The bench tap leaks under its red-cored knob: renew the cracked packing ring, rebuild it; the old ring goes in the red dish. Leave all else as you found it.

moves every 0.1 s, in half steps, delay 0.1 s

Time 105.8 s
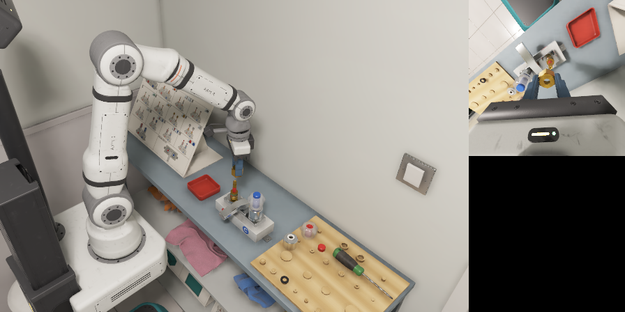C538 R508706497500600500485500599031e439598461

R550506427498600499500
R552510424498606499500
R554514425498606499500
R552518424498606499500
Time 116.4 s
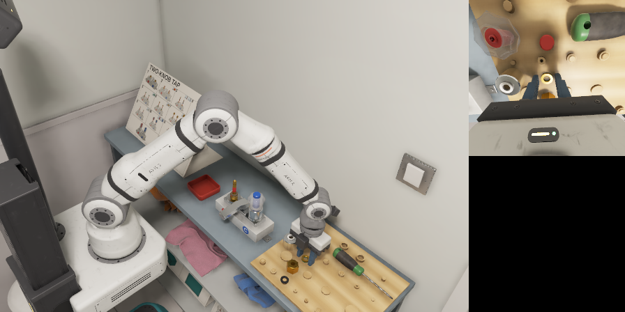C538 R560751448501600500566500424034e493627450

hold
R500500500
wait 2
R500488500
R497474501
R490454508
R482438519
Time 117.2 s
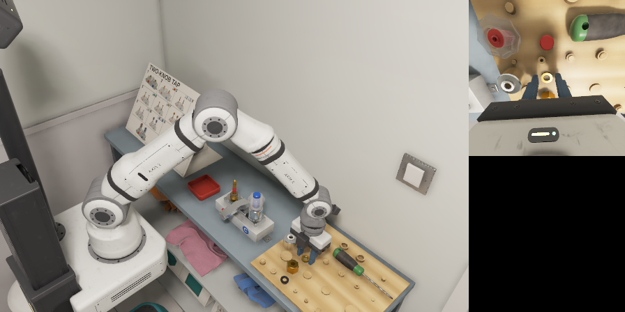C538 R560748448501600500566500425034e492626450

R469424533
R455420545
R445420553
R441424560
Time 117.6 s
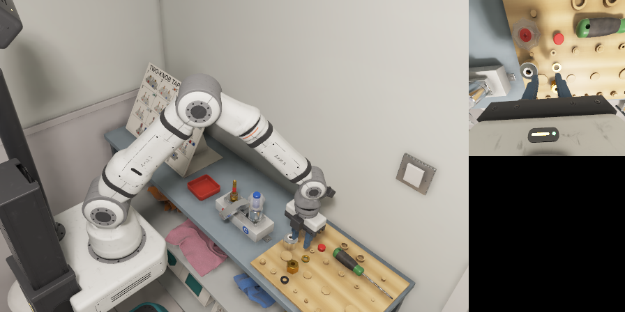C538 R554734454501600500566499425034e482616453

R438426561
R438428561
R434434563
R432444567
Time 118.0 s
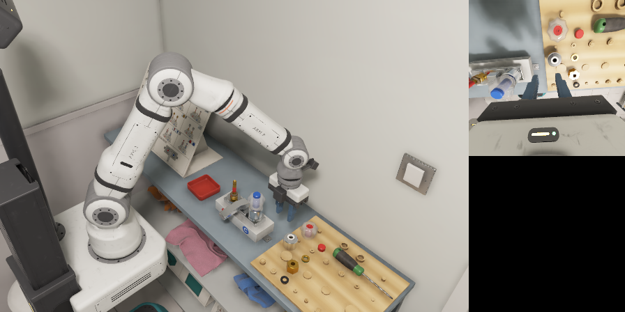C538 R541719466501600500566499425034e466607457

R427460573
R424476576
R421492578501500503500
R421504578
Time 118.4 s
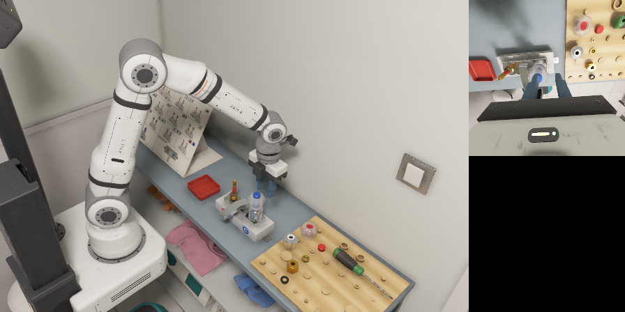C538 R529711479501600500566499424034e452601460

R425518574
R431530569
R447546554
R461560538
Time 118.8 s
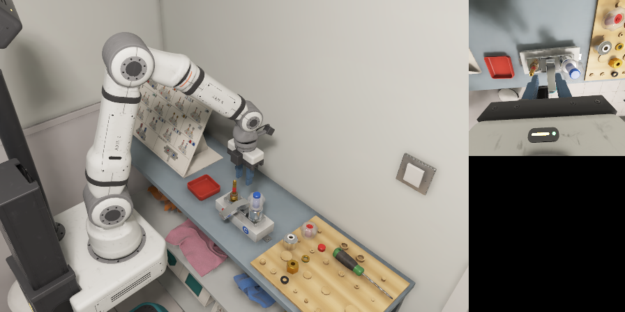C538 R511713496500600500566500424034e445599463

R479570520
R492570509
R498560503
R500546500
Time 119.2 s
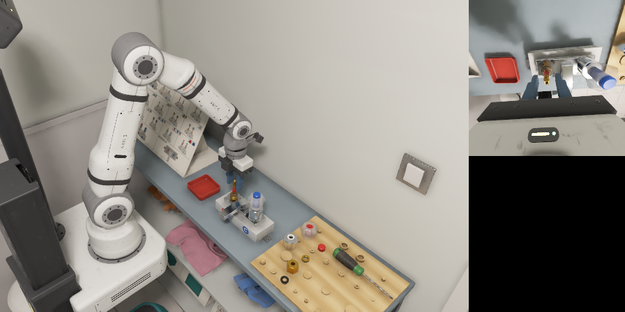C538 R506725501500600500566500424034e450601469

R498528499
R499514497
R500506500
hold
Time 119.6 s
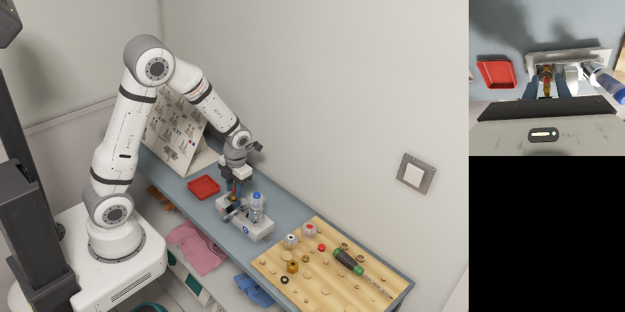C538 R506733501500600500566500424034e455603471

hold
R500498500498500499466
hold
hold
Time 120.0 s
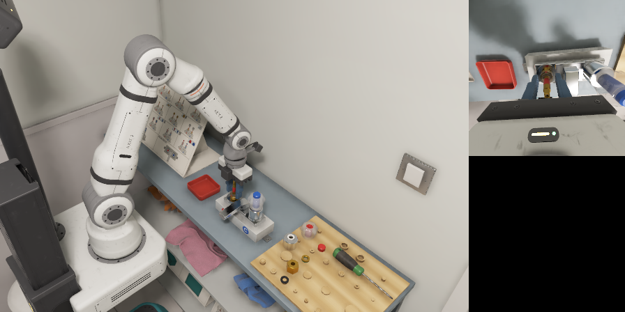C538 R506734501500600500566500424032e455604471

hold
hold
hold
R500490500
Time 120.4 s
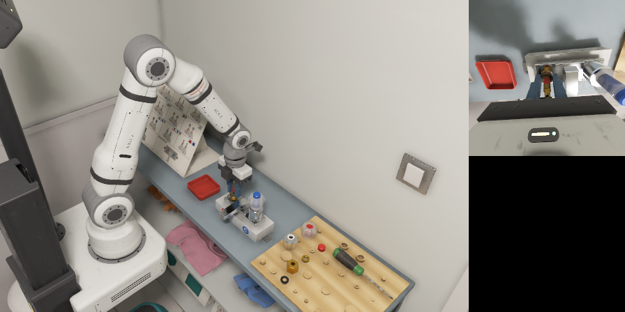C538 R506734501500600500565500424023e455604472

R500478500
R500456500
R500438500
R500422500
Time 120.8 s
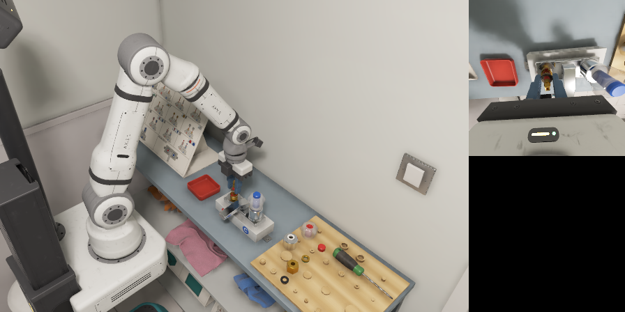C538 R506728501500600500565500424023e452602470

R500418500
R494430506
R486452515
R470494531
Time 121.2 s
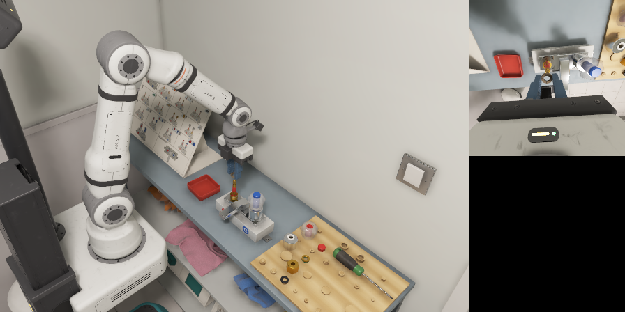C538 R505713502501600500565500424023e442599464

R456530543
R443562552
R440574557
R436582560
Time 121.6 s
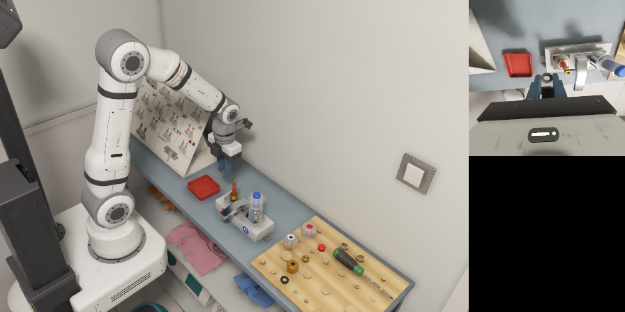C538 R498718509500600499565499424023e441599467

R438582561
R441576556
R448568548
R462550536
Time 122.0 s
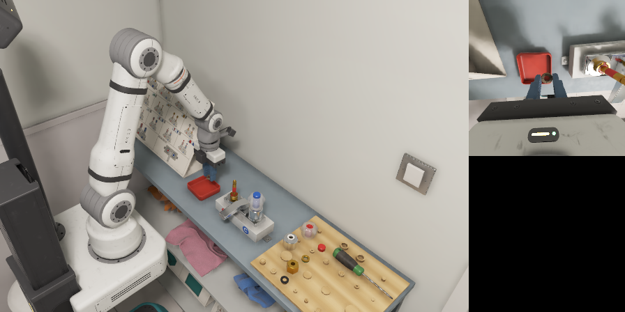C538 R484736522500600499565499424023e446603479

R477532523
R488514512
hold
hold
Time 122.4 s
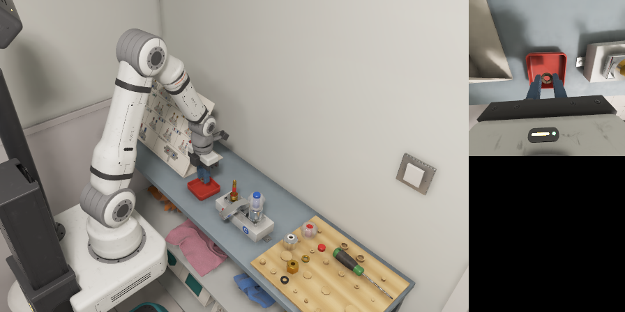C538 R479741527500600500566500424023e448606486

hold
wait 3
R500506500
R500514500
R500530500
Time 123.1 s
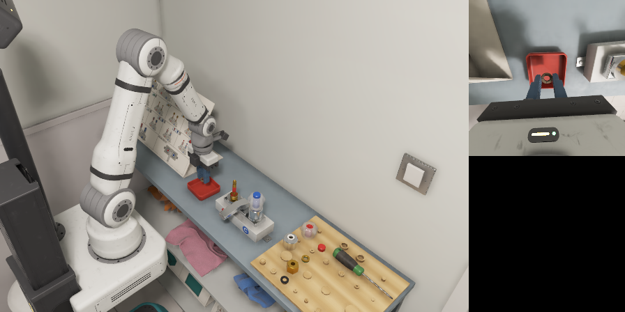C538 R479741527500600500565500424023e448606486

R500540500
R500542500
R500536500
R500524500
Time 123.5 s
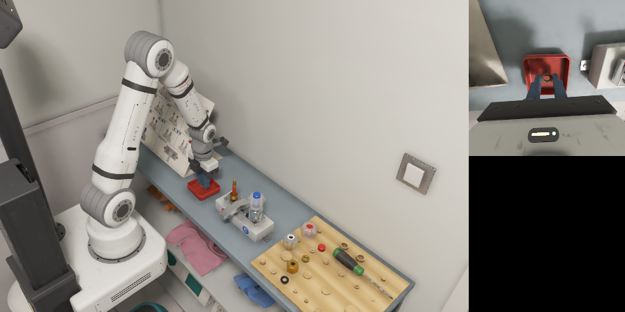C538 R479748527500600500565500424023e452609491

R500512500
hold
hold
R500500500
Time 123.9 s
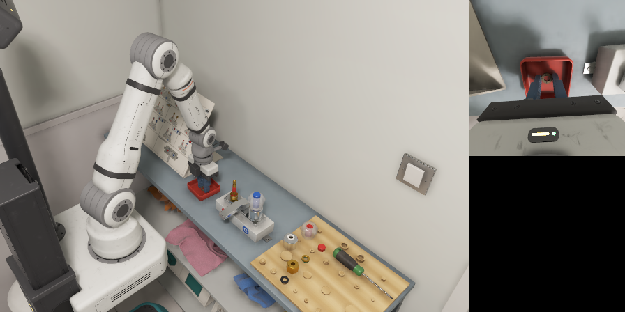C538 R480752527500600500565500424023e454611494

hold
hold
R500500500500500500511
hold
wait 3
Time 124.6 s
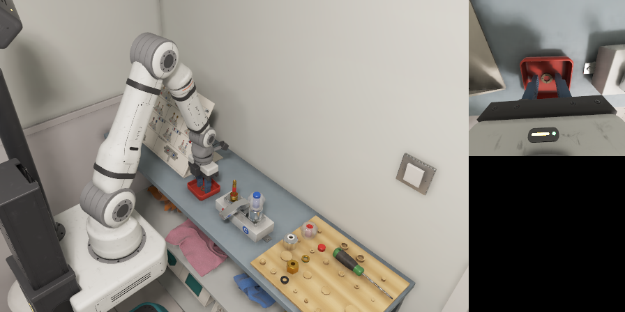C538 R480752527500600500566500424034e454611494

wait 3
R500488500
R501474498
R504450493
R510432483
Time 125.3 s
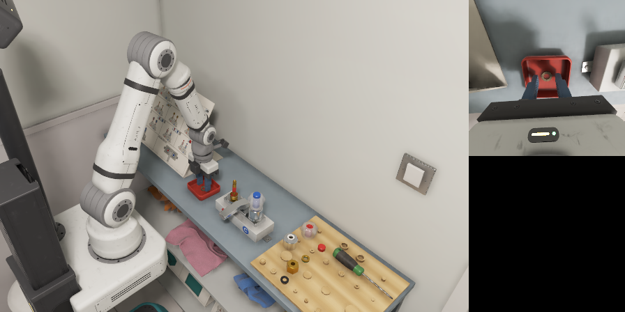C538 R480749527500600500566500424034e452610492

R519420467
R530418450
R541420436
R547424425
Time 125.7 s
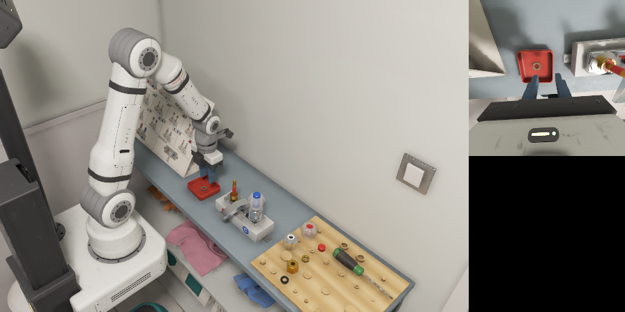C538 R483735521500600500566500424034e445603479

R552430421
R553436420
R556446414
R556454410
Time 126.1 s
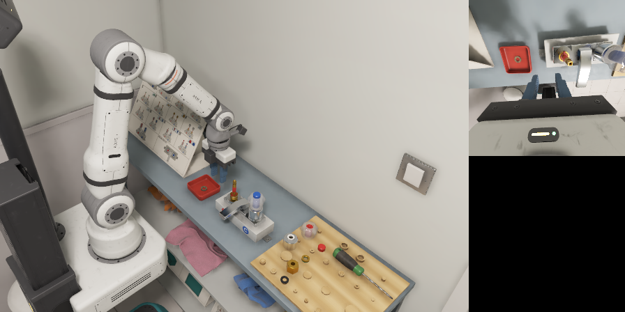C538 R493721505500600501565500424034e439598465

R561466406
R562478404
R563496402
R562510404500500500500
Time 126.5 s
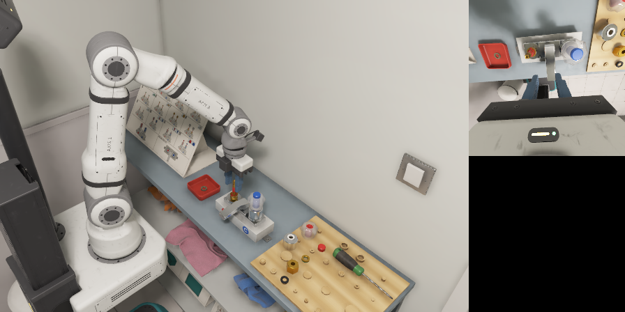C538 R505713487500600500566500424034e437597459

R561526406
R560540408
R560550408
R557554408
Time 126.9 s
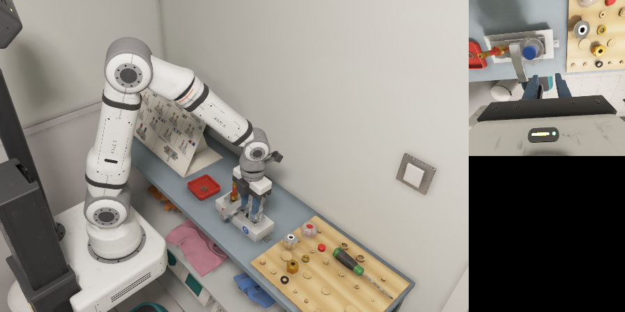C538 R518718465500600501565501424034e447599456

R557554408
R557554408
R559554409
R558554411
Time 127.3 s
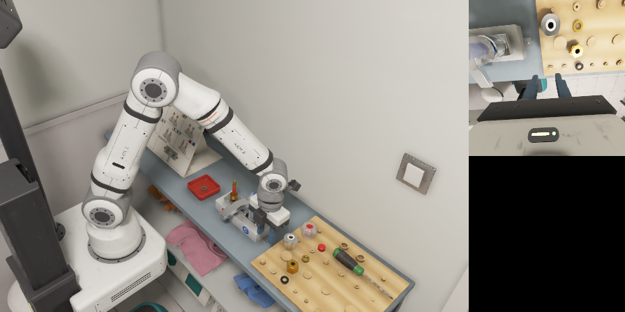C538 R530728447500600501565501424034e462604451

R554548418
R546542427
R533532448
R521522468
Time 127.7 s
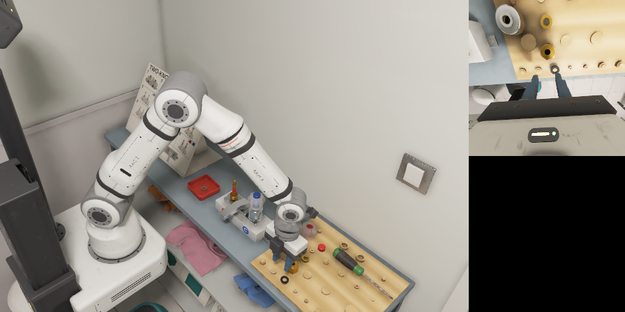C538 R540737431500600501566501424034e475612443

R511510486
hold
hold
hold
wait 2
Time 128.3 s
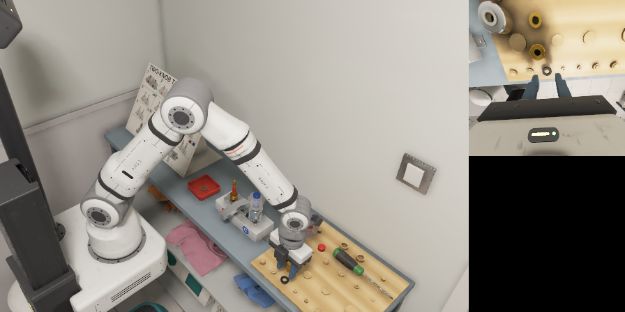C538 R542739429500600500566500424034e478614441

hold
R500506500
R502512501
R503526502
R503538502
R502544501
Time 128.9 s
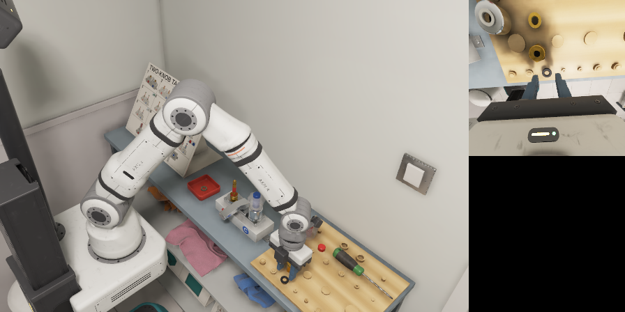C538 R542741429500600500566500424034e480616441

R502540501
R500528500
R500516500
hold
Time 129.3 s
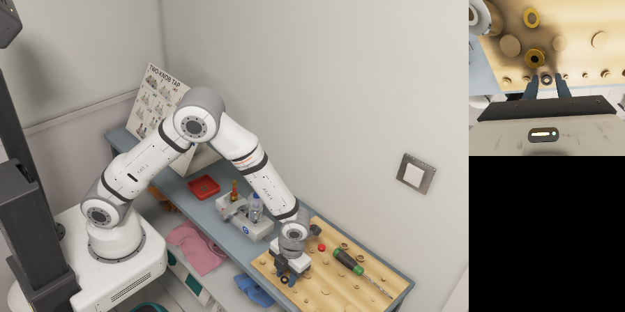C538 R543750429500600500566500424034e485620440

hold
R500498500500500500466
hold
hold
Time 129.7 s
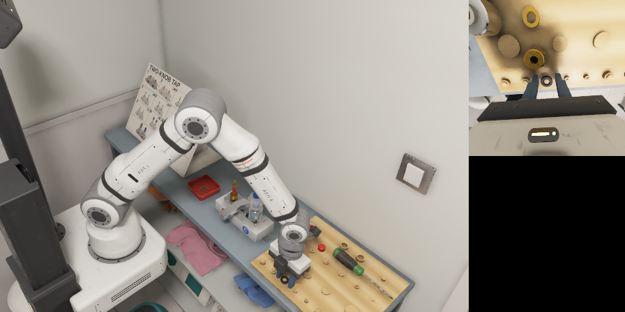C538 R543750429500600500566500424032e485620440

hold
hold
hold
R500494500
R499488502
